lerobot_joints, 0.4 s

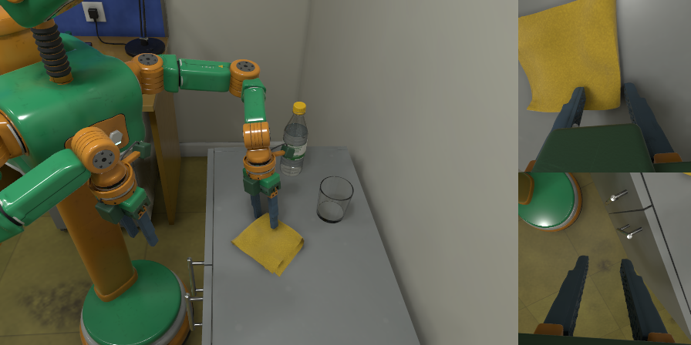R joints 94 30 -72 110 -81 100 -23, 328 -56 142, 3 14 -99, 97 24 6, 36. L joints 81 55 -87 101 76 -78 -48, 416 213 25, 20 -2 -98, -98 9 -20, 44. Torso joints 725. Camera 761 -264 738, -45 57 -69, 76 65 5
{"right_j1.pos": 93.8, "right_j2.pos": 30.2, "right_j3.pos": -71.7, "right_j4.pos": 109.8, "right_j5.pos": -80.5, "right_j6.pos": 99.6, "right_j7.pos": -22.6, "right_grip.pos": 45, "left_j1.pos": 81.2, "left_j2.pos": 54.8, "left_j3.pos": -86.8, "left_j4.pos": 101.3, "left_j5.pos": 76.5, "left_j6.pos": -78.0, "left_j7.pos": -47.6, "left_grip.pos": 55, "t1.pos": 725.4}

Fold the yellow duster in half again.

{"right_j1.pos": 93.8, "right_j2.pos": 30.2, "right_j3.pos": -71.7, "right_j4.pos": 109.8, "right_j5.pos": -80.5, "right_j6.pos": 99.6, "right_j7.pos": -22.6, "right_grip.pos": 45, "left_j1.pos": 80.0, "left_j2.pos": 55.3, "left_j3.pos": -86.8, "left_j4.pos": 100.6, "left_j5.pos": 76.6, "left_j6.pos": -76.2, "left_j7.pos": -49.1, "left_grip.pos": 30, "t1.pos": 725.4}
